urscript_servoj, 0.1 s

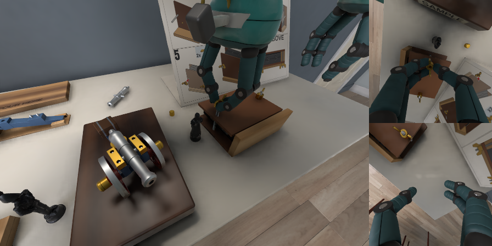R joints 77 46 -58 79 80 -95 44, 535 -183 113, -1 0 -100, 100 5 -1, 55, tips 0 -37 145, 12 36 146, -12 36 146. L joints 86 34 -74 102 -97 87 142, 395 10 87, 0 0 -100, 54 84 0, 4, tips 0 13 145, 12 -9 146, -12 -8 146. Torso joints 486. Base. Head 15 45. Camera 187 21 224, 68 18 -71, 26 -97 0
servoj([1.3444, 0.8020, -1.0164, 1.3843, 1.4045, -1.6592, 0.7629]) # right
rq_move(143) # right
set_thumb([0.000, -0.037, 0.145]) # right
set_index([0.012, 0.036, 0.146]) # right
set_middle([-0.012, 0.036, 0.146]) # right
servoj([1.4937, 0.5878, -1.2973, 1.7745, -1.6891, 1.5200, 2.4785]) # left
rq_move(246) # left
set_thumb([0.000, 0.013, 0.145]) # left
set_index([0.012, -0.009, 0.146]) # left
set_middle([-0.012, -0.008, 0.146]) # left
set_torso([0.486])
set_base([0.000, 0.000, 0.0000])
set_head([0.2630, 0.7870])

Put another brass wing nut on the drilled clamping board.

servoj([1.4860, 0.5844, -1.3039, 1.7723, -1.6984, 1.5130, 2.4786]) # left
rq_move(255) # left
set_thumb([0.000, 0.004, 0.141]) # left
set_index([0.012, 0.000, 0.142]) # left
set_middle([-0.012, -0.001, 0.144]) # left
set_head([0.2650, 0.7854])
